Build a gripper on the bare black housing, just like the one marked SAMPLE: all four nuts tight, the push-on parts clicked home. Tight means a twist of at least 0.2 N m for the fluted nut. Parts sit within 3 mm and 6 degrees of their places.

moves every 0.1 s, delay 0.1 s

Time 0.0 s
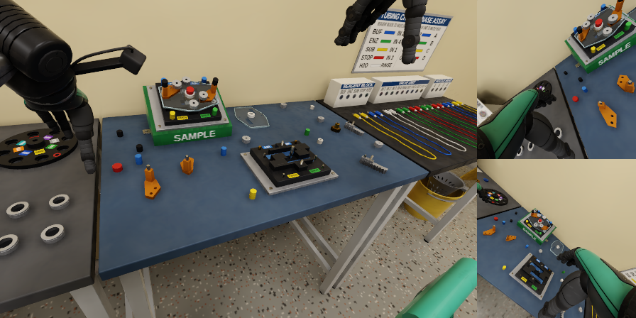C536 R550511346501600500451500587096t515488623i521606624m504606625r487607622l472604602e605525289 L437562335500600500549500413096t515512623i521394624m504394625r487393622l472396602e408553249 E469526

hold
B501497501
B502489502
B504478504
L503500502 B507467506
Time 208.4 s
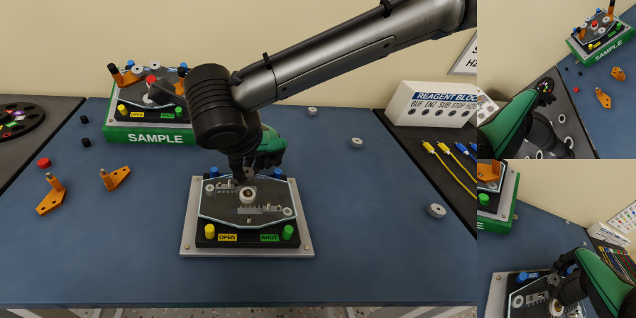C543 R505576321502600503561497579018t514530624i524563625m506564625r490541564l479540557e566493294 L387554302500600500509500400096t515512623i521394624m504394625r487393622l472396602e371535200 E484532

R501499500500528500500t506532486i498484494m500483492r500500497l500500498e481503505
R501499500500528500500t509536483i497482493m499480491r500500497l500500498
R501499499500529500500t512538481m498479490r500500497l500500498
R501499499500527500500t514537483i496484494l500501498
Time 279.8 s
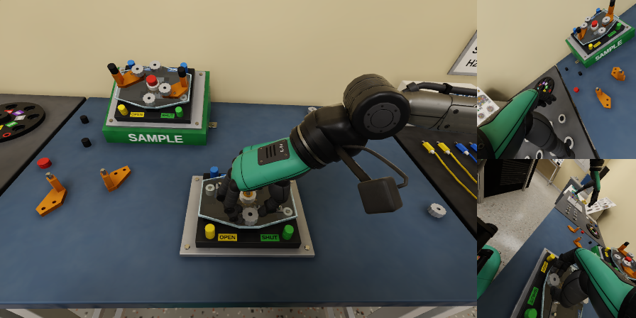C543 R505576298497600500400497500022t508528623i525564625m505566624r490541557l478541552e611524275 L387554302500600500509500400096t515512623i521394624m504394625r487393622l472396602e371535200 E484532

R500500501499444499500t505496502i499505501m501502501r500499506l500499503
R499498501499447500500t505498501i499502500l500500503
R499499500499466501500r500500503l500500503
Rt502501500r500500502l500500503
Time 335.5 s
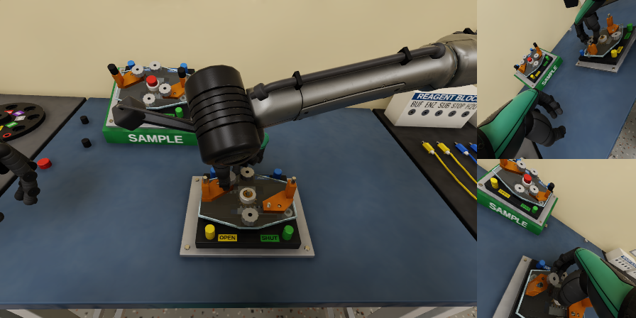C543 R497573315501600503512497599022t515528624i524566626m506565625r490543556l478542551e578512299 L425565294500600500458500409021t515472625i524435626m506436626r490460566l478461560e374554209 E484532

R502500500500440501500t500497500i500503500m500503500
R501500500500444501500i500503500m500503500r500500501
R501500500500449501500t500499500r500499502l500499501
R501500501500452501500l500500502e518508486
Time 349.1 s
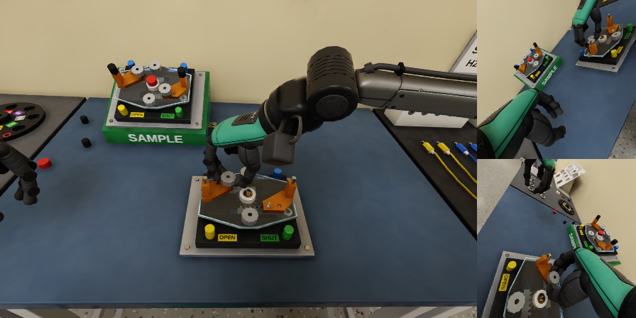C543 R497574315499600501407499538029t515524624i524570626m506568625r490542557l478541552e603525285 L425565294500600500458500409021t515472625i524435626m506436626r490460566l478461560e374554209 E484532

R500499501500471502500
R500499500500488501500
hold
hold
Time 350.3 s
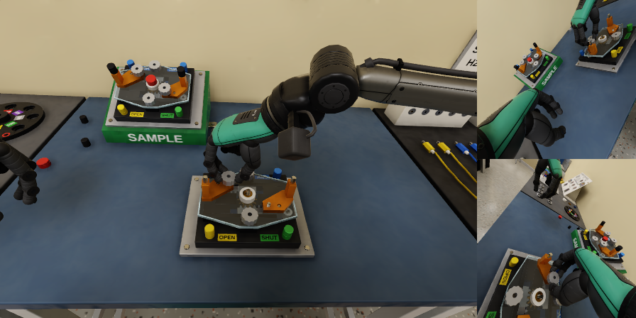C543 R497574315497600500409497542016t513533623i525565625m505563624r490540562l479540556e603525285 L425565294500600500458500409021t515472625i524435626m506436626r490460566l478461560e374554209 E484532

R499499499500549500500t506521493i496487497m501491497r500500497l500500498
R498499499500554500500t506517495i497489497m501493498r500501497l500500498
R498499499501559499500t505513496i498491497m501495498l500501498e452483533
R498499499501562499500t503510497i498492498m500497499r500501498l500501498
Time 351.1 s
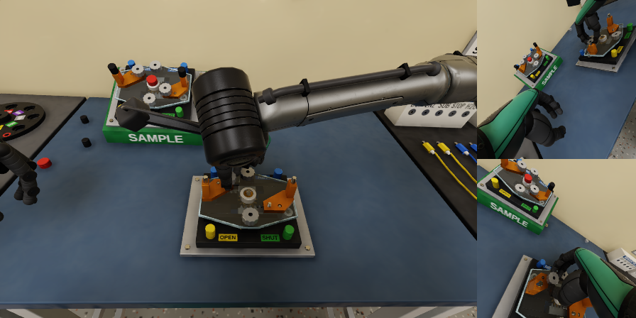C543 R497574315500600503520497598019t515530624i524566625m506563624r490542556l478541551e578519301 L425565294500600500458500409021t515472625i524435626m506436626r490460566l478461560e374554209 E484532

Rt503516495i499490497m500495498
Ri498488497m500495498
Rt503515496i498489497m500495499
R500499501t503514496m500496499
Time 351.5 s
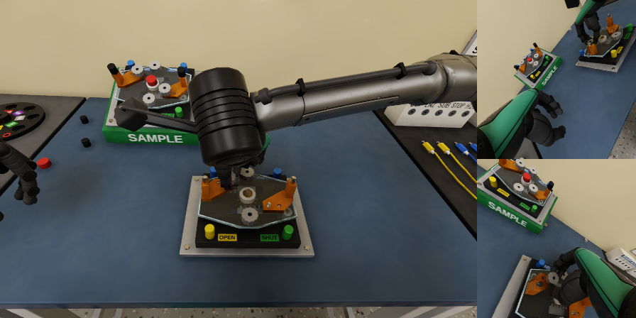C543 R497574315501600503520497598018t515530624i524565625m506562624r490542556l478542551e577519301 L425565294500600500458500409021t515472625i524435626m506436626r490460566l478461560e374554209 E484532

Rt503513496i499491497m500497499r499501499
Rt503512497i499492498m500498499
Rt503510498i499493498m500499500
R500499500t502509498
Rt502508498i498494498
R500499500500499500500t501504499i499497499m500499499
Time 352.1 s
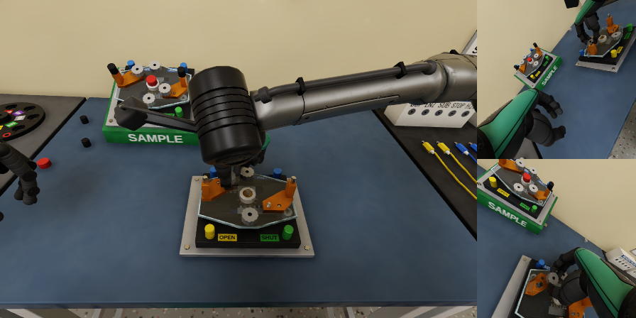C543 R497573315501600503520497598019t515530624i524565625m506563625r489543556l478542551e576519301 L425565294500600500458500409021t515472625i524435626m506436626r490460566l478461560e374554209 E484532

R500499500500496500500t500500499i501500500m500500499
R500499500500482500500t500499500i501501500m500501500e518498492
R500500500500464500500t500499500i500502500m500502500
R502500500500450500500t500498500i500503500m500503500
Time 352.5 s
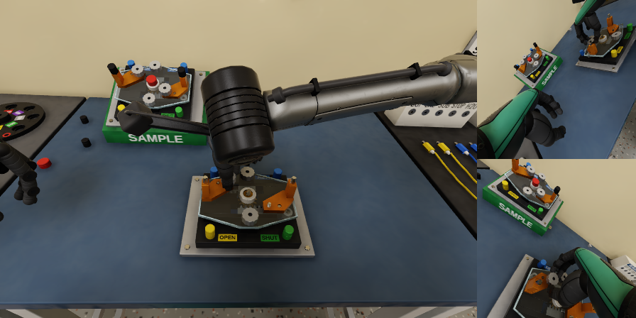C543 R497573315501600503503497600022t515528624i525566626m506564625r489543556l478542551e579518300 L425565294500600500458500409021t515472625i524435626m506436626r490460566l478461560e374554209 E484532

R502500500499443500500t500497500i500503500m500503500
R502500500500443501500e545512468
R501500500500447501500m500503500r500498504l501498503
R500499500500450501500i499500500r500499504l500499503
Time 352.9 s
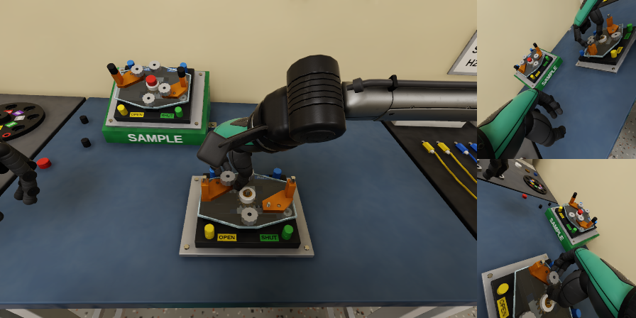C543 R497573315499600502433498574028t515525624i525569625m506567625r489543556l478542551e598523289 L425565294500600500458500409021t515472625i524435626m506436626r490460566l478461560e374554209 E484532

R500499501499452501500r500499503l500499502
R500500501499453501500r500500502l500500502
R500499501499460502500r500500502
R499499500499477502500r500500502
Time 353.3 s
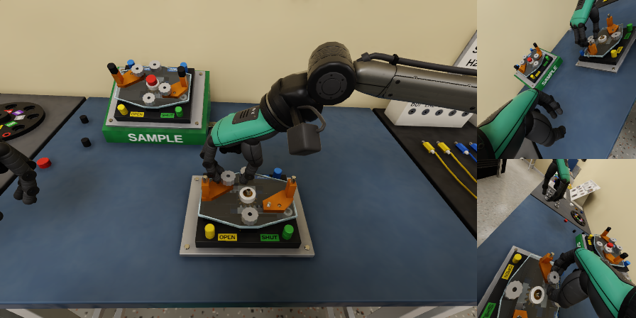C543 R497573315498600501401498517029t515525624i524570626m506569625r490541560l478540555e602526285 L425565294500600500458500409021t515472625i524435626m506436626r490460566l478461560e374554209 E484532

R500500500499492501500r500500502l501500502
Rm500500501l501499502
R500500499500500500500r500500502l501499503
R500499500t500504500i500495500m500497500r500499504l500499503
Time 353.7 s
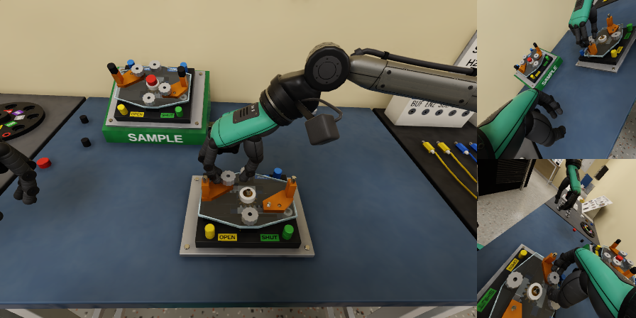C543 R497573316497600499400497504029t515525624i524570626m506569625r490541563l479540557e601527287 L425565294500600500458500409021t515472625i524435626m506436626r490460566l478461560e374554209 E484532

R500499500500501500500m500495500
R500500500500503500500t500504500i500498500
R500500500500505500500t500501500i500498500m500499500l501500500
R501500500500512500500t501509497i499494498m500497498r500500498l501500498e503494496
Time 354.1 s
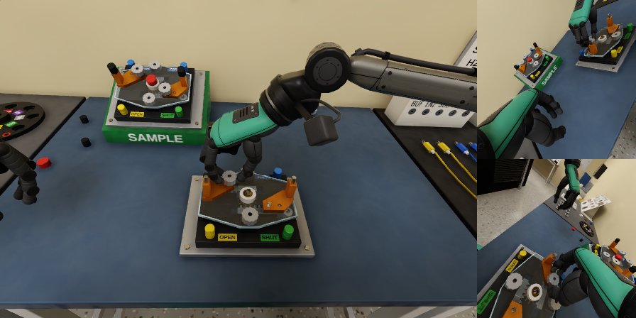C543 R497573315497600500400497506023t515528624i524566626m506565626r490540566l478539560e601527287 L425565294500600500458500409021t515472625i524435626m506436626r490460566l478461560e374554209 E484532

R501500499500527500500t502517495i499490497m500493497r500500497
R500500498500540500500t502515495m500493497l501500497
R499499498500545500500t503517495i498489497m500492497r500500497
R499499499500546500500t503519494i498488497m500491497r500500497l501501497
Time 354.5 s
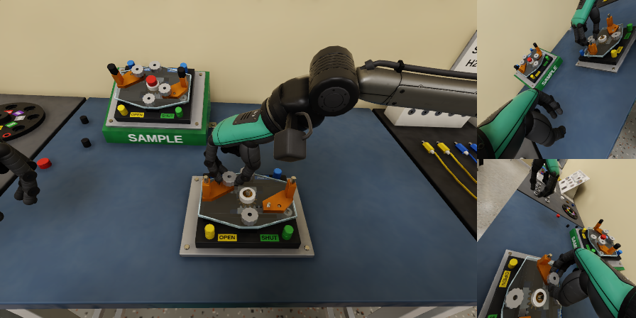C543 R497574315497600500411497546019t514531623i524565625m506564624r490540563l479539557e603525285 L425565294500600500458500409021t515472625i524435626m506436626r490460566l478461560e374554209 E484532

R499499499500550500500t504521493i498487496m500490496
R498499499501556500500m500491497r500500497l500500498
R498499499501560499500t504517495i498490497m500493498l500500498
R498499500500562499500t504515496i498492498m500495498r500501497l500500498e438487535
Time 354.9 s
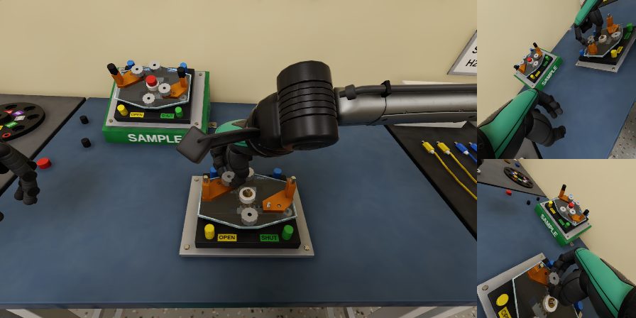C543 R497574315498600502464498593018t514530623i525564625m506563624r490540560l479540554e596522291 L425565294500600500458500409021t515472625i524435626m506436626r490460566l478461560e374554209 E484532

R499499500501550499500t504512497i498493498m500496498l500501498
R499499500501527498500t503510497i498494498m500497498r500501498
Rt503508498i499495498m500498499r500501498l500501499
Rt503507498l500501499
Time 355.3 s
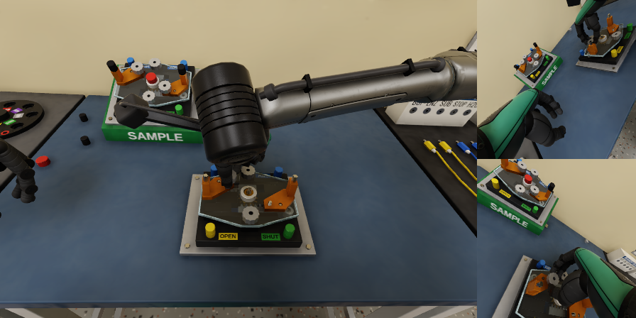C543 R497573315500600503519497598019t514529624i524565625m506564624r490541557l478540552e578518301 L425564294500600500458500409021t515472625i524435626m506436626r490460566l478461560e374554209 E484532

Rt503509498r500501499
R500499500500499500500t501504499i499497500m500499500
R500499500500497500500t499500500i499500500m500501500r500500501l500499501
R501500500500485500500t499499500i500501500r500499501
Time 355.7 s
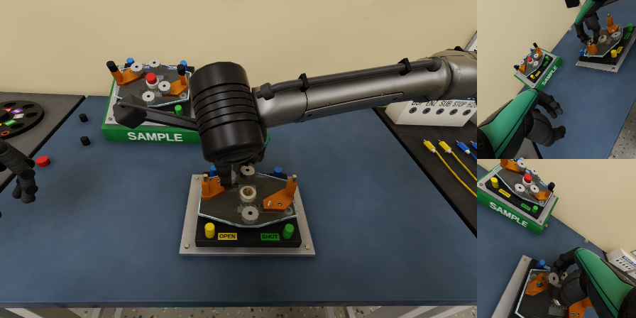C543 R497573315500600503518497598020t515529624i524565626m506564625r490542556l478541551e577518301 L425564294500600500458500409021t515472625i524435626m506436626r490460566l478461560e374554209 E484532

R501500500500467500500t500499500i500501500m500502500e535502484
R502500500499452500500t500498500i500502500m500502500
R502499499500444500500t500498500i500502500m500503500
R502501500500443500500i500502500
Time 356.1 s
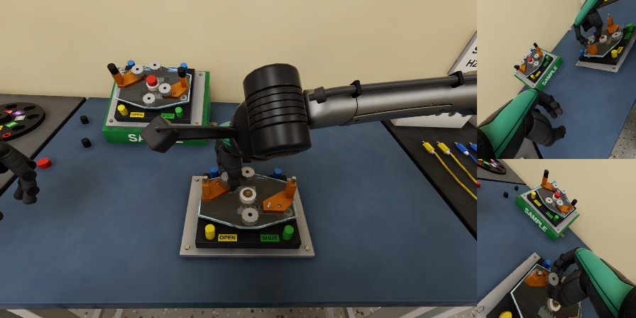C543 R497573315500600502469498595025t514527624i524567625m506566625r490541557l478540552e588520296 L425565294500600500458500409021t515472625i524435626m506436626r490460566l478461560e374554209 E484532

R501500501500446501500
R500499501499449501500e522507482
R500499500499451501500
R500499501500453501500
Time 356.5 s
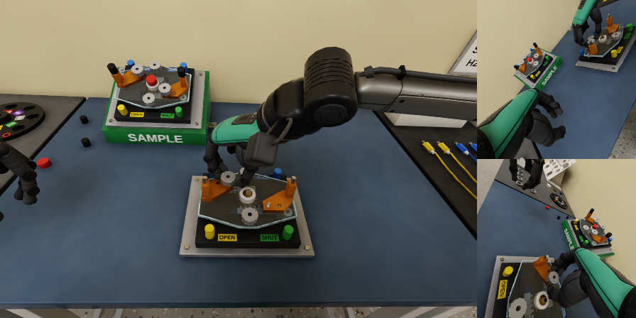C543 R497573315499600501413499549028t514526624i524569626m506568625r490541557l478540552e602525286 L425565294500600500458500409021t515472625i524435626m506436626r490460566l478461560e374554209 E484532

R500500501499457502500
R500500500499473502500
hold
hold
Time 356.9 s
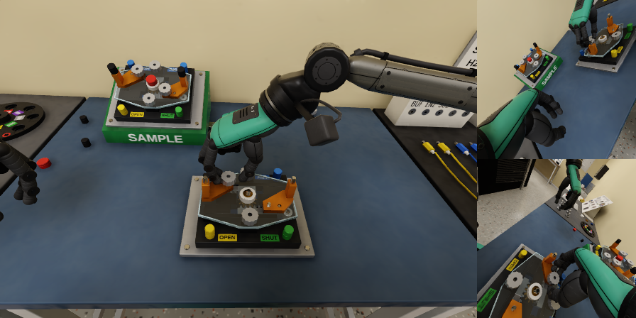C543 R497573315497600500400497503028t514526624i524569626m506568625r490541557l478540552e601528287 L425565294500600500458500409021t515472625i524435626m506436626r490460566l478461560e374554209 E484532

R500499500500500500500
R500500500
Rt501503501i500496500m500498501r500499509l501499508
R500500500500501500500t501504501i500495500m500496501
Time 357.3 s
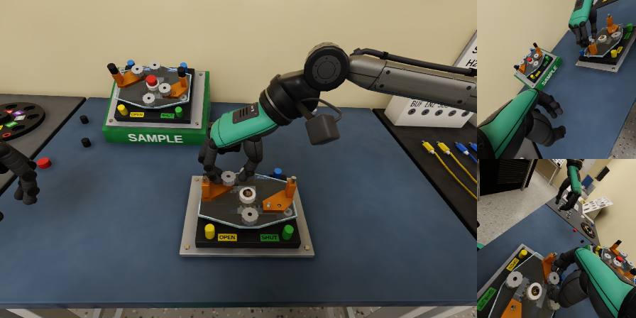C543 R497573316497600500400497503028t514526624i524569626m506568625r490541558l478540552e601528287 L425565294500600500458500409021t515472625i524435626m506436626r490460566l478461560e374554209 E484532

R500500500500503500500t501501500i500498500m500499500
R501500499500505500500t501508497i499496498m500498498r500500501l500500501
R501500499500510500500r500500497l501500497
R500499500500523500500i499497499m500498499e506494494
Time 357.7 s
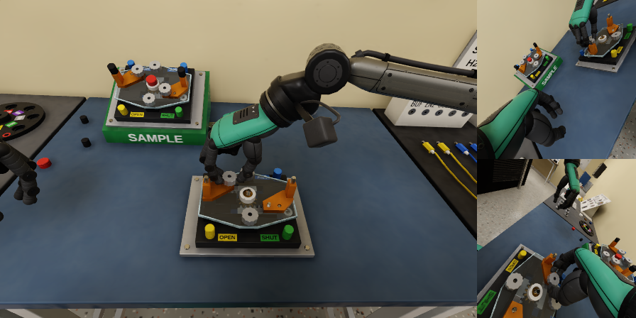C543 R497574315497600500400497508021t515529624i524566625m506566624r490540566l479539559e602528286 L425565294500600500458500409021t515472625i524435626m506436626r490460566l478461560e374554209 E484532

R500499499500537500500t501512497i499493499m500495499r500500497
R499499499500545500500t503520493i498489497m499490496r500500497l500500498
R499499499500548500500t504527489i498485495m499487494l500500498
R499499499500551500500t504529488i498484494m499486494r500500497l500500498
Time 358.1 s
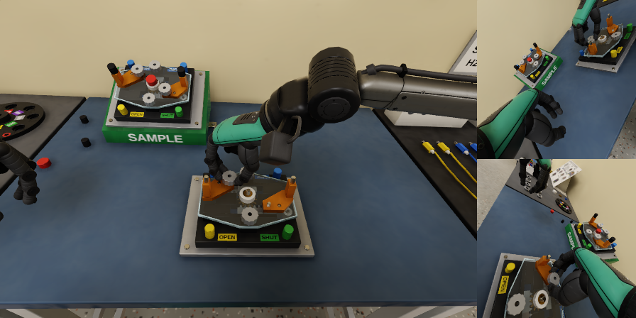C543 R497574315498600501417498556019t515531623i523565625m506565624r490540561l479539556e603525285 L425565294500600500458500409021t515472625i524435626m506436626r490460566l478461560e374554209 E484532

R498499499500556500500i498483494r500500497l500501498
R498498500501560500500t503526490i498485495m500487495l500501498
R498498500501562499500t503524491i498487496m500489496r500501498l500501498e439485535
R499498500501552499500t503521493i498489497m501491497l500501498
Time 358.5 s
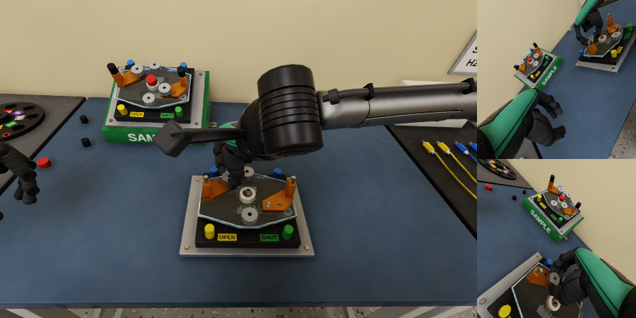C543 R497574315498600502481498598018t515531623i524564625m505564624r490540558l479540553e592522294 L425565294500600500458500409021t515472625i524435626m506436626r490460566l478461560e374554209 E484532

R499498500501529499500t502518494i498491497m500492497r499501499
R500499500500510499500t502516496i498492498m500493498r499501499l500501499
Rt502514496i498493498m500494498l500501499
R501499500t502512496i498494498m500495498r500501499
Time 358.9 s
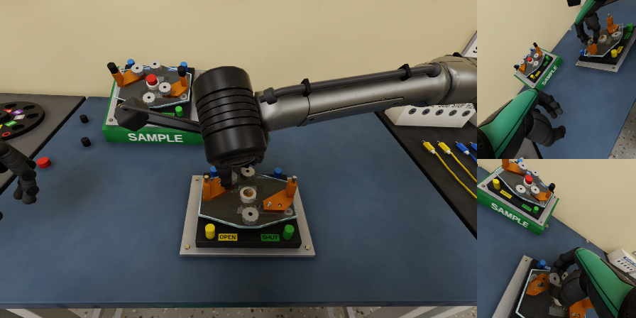C543 R497573315500600503518497598019t514530624i524564625m506564625r490541557l478541551e578519301 L425565294500600500458500409021t515472625i524435626m506436626r490460566l478461560e374554209 E484532

Rt502510497i499495498m500496498r500501499
Rt502509498i499495499m500497499r500502499
R500499500500499500500t501506499i500498500m500498500r500501500
R500499500500497500500t500501500i500499500m500499500r500499500
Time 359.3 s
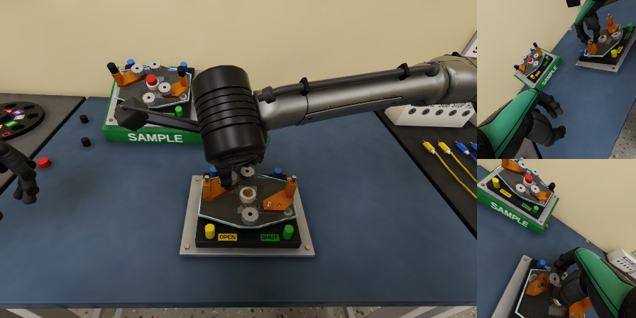C543 R497573315500600503518497598020t515530624i524565625m506565625r490543556l478542551e577519301 L425565294500600500458500409021t515472625i524435626m506436626r490460566l478461560e374554209 E484532

R501499500500488500500t500499500i500501500m500501500
R501500500500473500500t500499500i500501500r500499500
R502500500500458500500t500499500i500502500m500502500e542506478
R502501499500446500500t500498500i500503500m500503500
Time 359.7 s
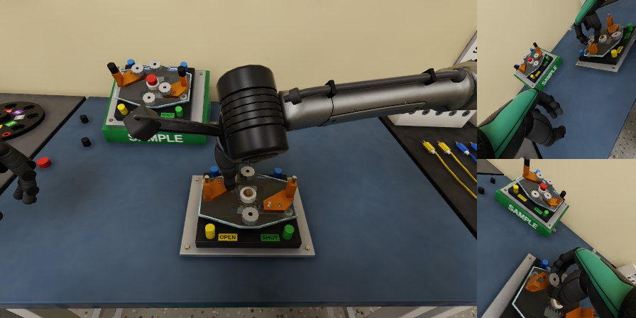C543 R497573315500600502492498600023t515528624i524566625m506566625r490541556l478542551e583520299 L425565294501600500458500409021t515472625i524435626m506436626r490460566l478461560e374554209 E484532

R502500500500442500500i500502500
R501500500500445501500t500498500r500500501l500499501e536511472
R500499501500449501500i500501500r500498503l500498504
R500499501500451501500r500499506l500499503
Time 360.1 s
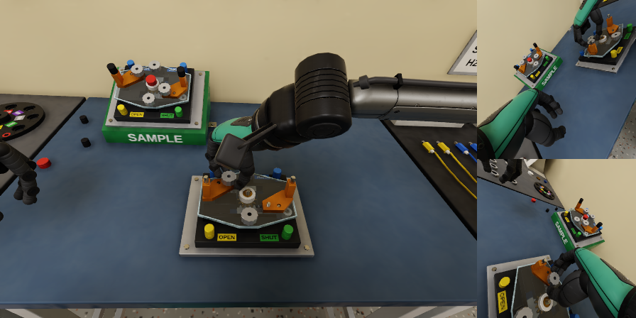C543 R497574315499600501425498566027t515526624i524568625m506568625r490541557l478541551e600525288 L425565294500600500458500409021t515472625i524435626m506436626r490460566l478461560e374554209 E484532

R501500501499451501500t500499500m501501500r500499504l501499505
R501499501499457501500
R500499501499474502500r500500502l500500503
Rl500500502
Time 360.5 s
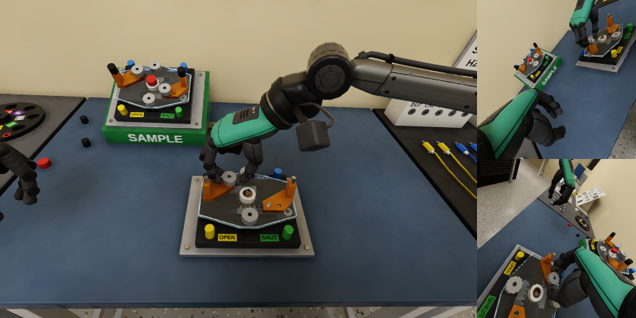C543 R497573316498600500401498510029t514525624i524569625m507569625r490540562l479540557e602527286 L425565294500600500458500409021t515472625i524435626m506436626r490460566l478461560e374554209 E484532

Rr500500502
R500500499500500500500r500500502
Rt501504500i500496500m500496500r500500503l501499502
R500500500500501500500t501505500i500495500m500495500
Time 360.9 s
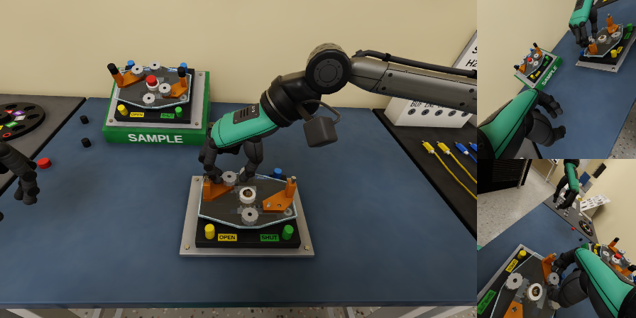C543 R497573316497600500400497506029t514525624i524569625m507569625r490540564l478540558e602528287 L425565294500600500458500409021t515472625i524435626m506436626r490460566l478461560e374554209 E484532

R500500500500503500500
R500500499500505500500t501505499i499497499m499498499r500501500l500500499
R500500499500510500500t501513496i498494498m499495498r500500497l500500497
R500500499500522500500t502516495i498493498m499494497l501500497e504493495
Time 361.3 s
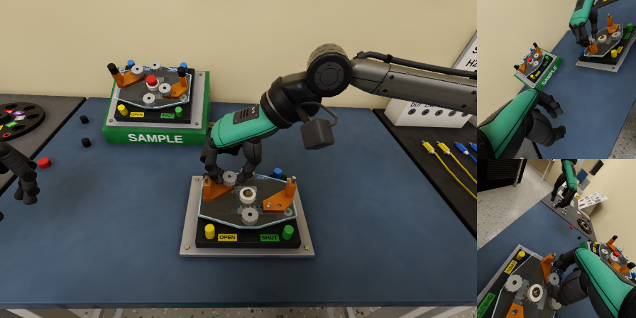C543 R497574315497600500401497512021t515529624i524565625m506565625r490540566l479539559e602528286 L425565294500600500458500409021t515472625i524435626m506436626r490460566l478461560e374554209 E484532

R500499500500534500500t502517494i499492497m500493497r500500497l501500497
R500499499500542500500t502517494i499491497m500493497r500500497l501501497
R499499499500546500500t502518494i499490497m500492497r500500497
R499499499500550500500t502519494i498489497r500500497l500500498
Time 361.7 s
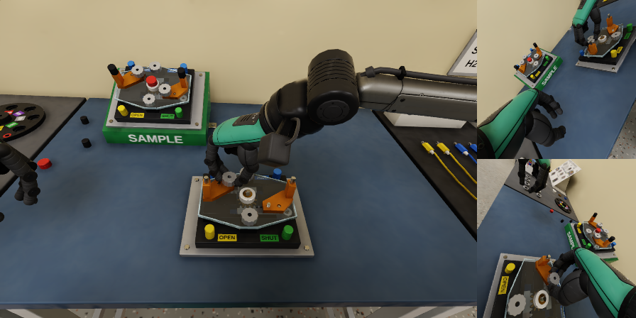C543 R497574315498600501417498556018t515531623i524565625m506565624r490540562l479540555e603526285 L425565294500600500458500409021t515472625i524435626m506436626r490460566l478461560e374554209 E484532

R498499500500554500500t502520493m500491497r500500497l500500498
R498499500500558500500i498488496m500490496l500500498
R498499500501561499500t502519494i498489497m500491497r500501498l500501498e440486535
R499498500501552499500t503517495
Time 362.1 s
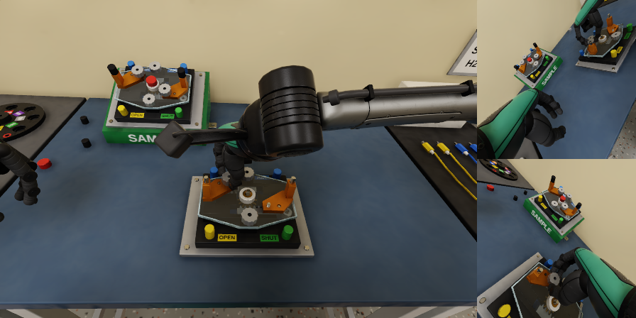C543 R497574315498600502480498598018t514531623i524565625m506564624r491540558l479540553e592523294 L425565294500600500458500409021t515472625i524435626m506436626r490460566l478461560e374554209 E484532

R499498500501529499500t503516495i499491497m500492497r499501499l500501499
R500499500500510499500t503515496i499492498m500493498r499501499l500501499
R501499500t502512497i499494499m500495499
Rt502509498i499496499m500497499r500501499l500501499
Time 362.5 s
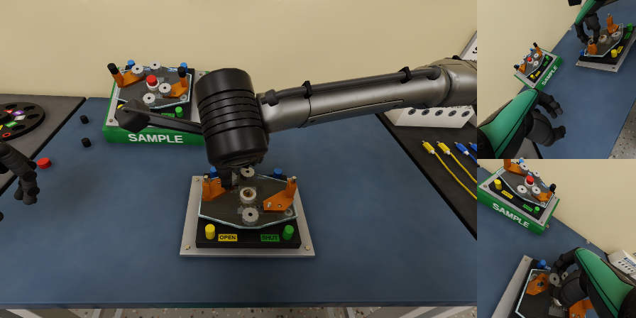C543 R497574315500600503517497599019t514530624i524564625m506564625r490541557l478541551e578520301 L425565294500600500458500409021t515472625i524435626m506436626r490460566l478461560e374554209 E484532

Rt502507498i499497499m500498499r500501499
Rt501505499i500498499m500499499
R500499500500498500500t500502500i500499500m500499500
R501499500500496500500t499500500i500499500m500499500r500499501
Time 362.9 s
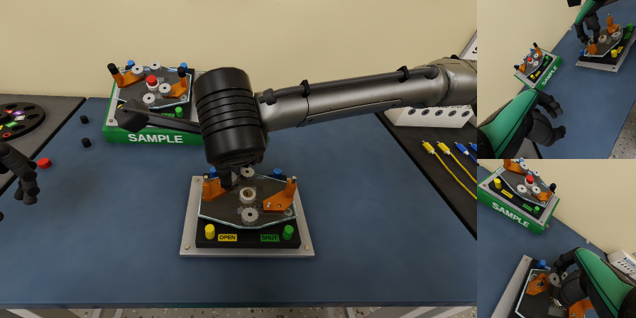C543 R497574315500600503516497599020t514529624i524565625m506565625r490542556l478542551e578520301 L425565294500600500458500409021t515472625i524435626m506436626r490460566l478461560e374554209 E484532

R501500500500484500500t500499500i500501500m500501500
R501500500500469500500t500499500i500502500m500502500
R502500500499454500500t500498500i500503500m500503500e548507475
R502500500499444500500t500497500i500504500m500504500
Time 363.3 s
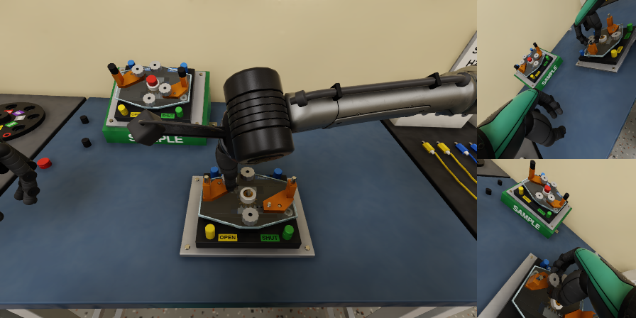C543 R497574315500600502486497599024t514527625i524566625m506566625r490541557l478542551e584521298 L425565294501600500458500409021t515472625i524435626m506436626r490460566l478461560e374554209 E484532

R502500500500442500500
R501499500501446501500r500500502l500499501
R501500500500450501500r500499506l501498505
R500499501499451501500t501500500l500498504e510504492
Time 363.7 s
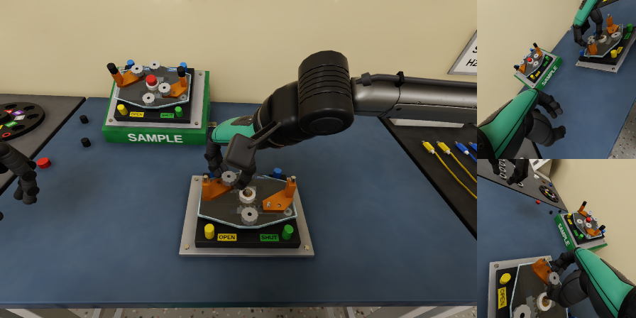C543 R497573315499600502421498561030t514524625i524570625m506570625r490541558l478541551e601525287 L425565294500600500458500409021t515472625i524435626m506436626r490460566l478461560e374554209 E484532

R500500501499451501500r500500503l501498506
R500499502500461502500r500500502
R499499500499479502500r500500502l501500504
Rr500500502l500500502
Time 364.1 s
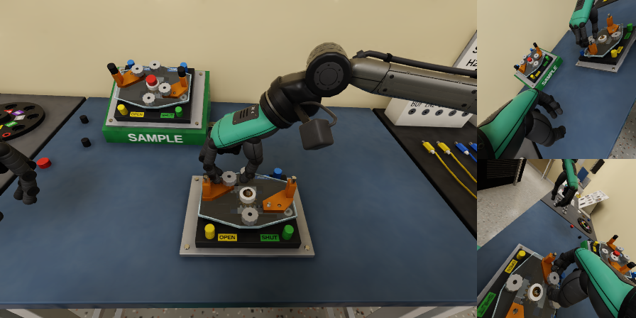C543 R497573316498600500400498507030t515524625i524570625m506570625r490540563l479539558e602527286 L425565294500600500458500409021t515472625i524435626m506436626r490460566l478461560e374554209 E484532

R500500499r500500502
hold
R501500500500501500500t500505500i500495500m500495500
R500500500500502500500
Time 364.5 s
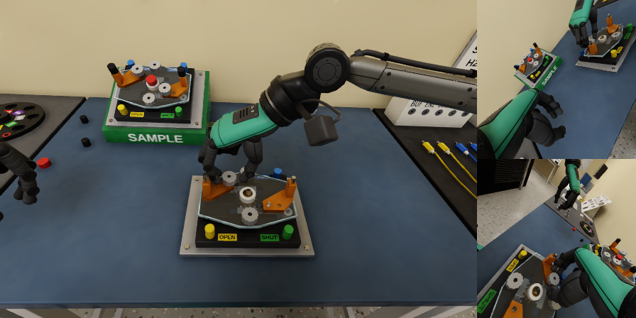C543 R497573315497600499400497505030t515524625i524569625m506570625r490540565l479539560e601528287 L425565294500600500458500409021t515472625i524435626m506436626r490460566l478461560e374554209 E484532

R500500500500503500500t500502500i500498500m500498500
R500500500500505500500t501508498i499497499m500497499r500500499l500500499
R500499500500513500500t501516495i498493498m499494497r500500497l501500497
R500499499500526500500t501517495i499492498m499493497
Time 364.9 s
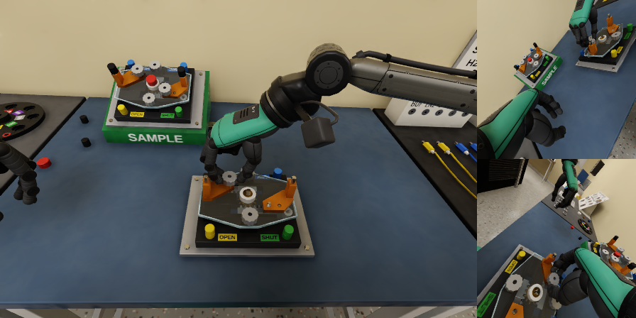C543 R497574316497600500401497511021t515530624i524566625m506565625r490540565l479539559e602528286 L425565294500600500458500409021t515472625i524435626m506436626r490460566l478461560e374554209 E484532

R500499499501537500500t502516495m500493497r500500497l501501497
R500499499501544500500t502517494i499491497m500492497r500500497l501501497
R499499499500548500500
R499499499500552500500t502515495m500493497r500500497l500500498
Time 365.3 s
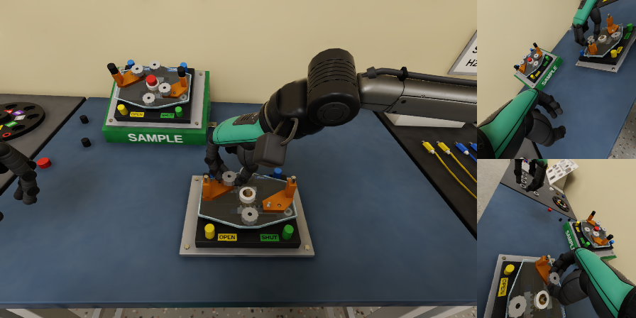C543 R497574315498600501420498560018t515531623i524565625m506565625r490540561l479540555e603527285 L425565294500600500458500409021t515472625i524435626m506436626r490460566l478461560e374554209 E484532

R498499500500555500500l500500498e463489528
R498499500500559500500t503515495r500501497l500500498
R498498500501561499500e439485534
R498498500501545499500
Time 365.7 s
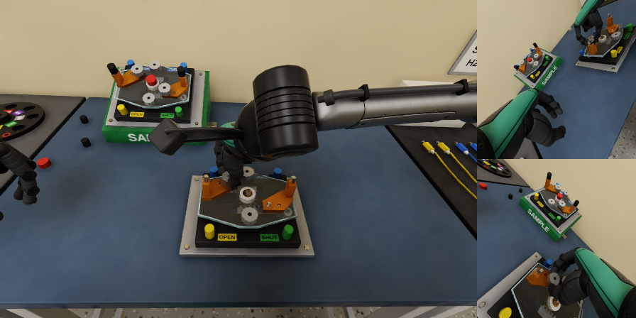C543 R497574315498600502485498599018t514531623i524565625m506565624r490540558l479540553e590523295 L425565294500600500458500409021t515472625i524435626m506436626r490460566l478461560e374554209 E484532

R499498500501522499500t503516495r499501499l500501499
hold
hold
R501499500500498499500t503516495i498493498r500501499
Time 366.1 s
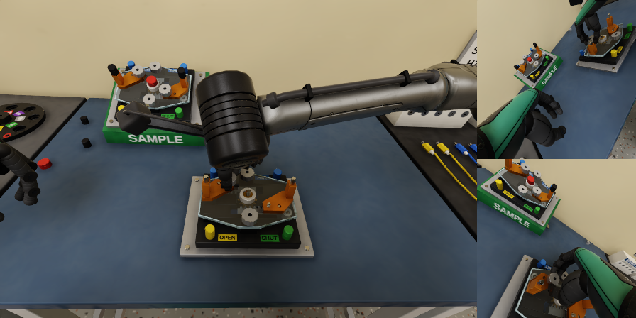C543 R497574315500600503515497599019t515531624i524564625m506565624r490541557l479541552e578521301 L425565294500600500458500409021t515472625i524435626m506436626r490460566l478461560e374554209 E484532

R500499500500493499500t501507498i499497499m500497499
R501500501500479499500t499500500i501500500m500501500r500499500
R502500501499464500500t500499500i500501500r500499501
R502500500499451500500t499499500i500502500m500502500e550508473
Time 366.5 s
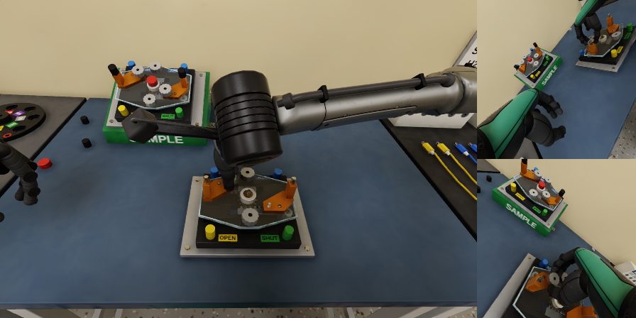C543 R497574316500600503496497600021t515529624i524565625m506565624r490541556l478541551e582522300 L425565294501600500458500409021t515472625i524435626m506436626r490460566l478461560e374554209 E484532

R502501499500444500500t499499500i500502500m500503500
R501500500500444501500i500502500m500502500
R501500500500448501500t500499500
R500499500500450501500e515504486
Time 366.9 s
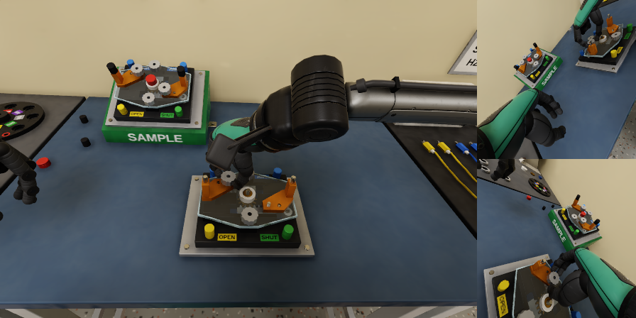C543 R497574315499600502429498571025t514528624i524568625m506568624r490541557l478541552e599525288 L425565294500600500458500409021t515472625i524435626m506436626r490460566l478461560e374554209 E484532

R500500500499451501500t500498500r500500502l500499502
R500499501499452501500i500499500
R500500501499465502500
R500500500499483502500
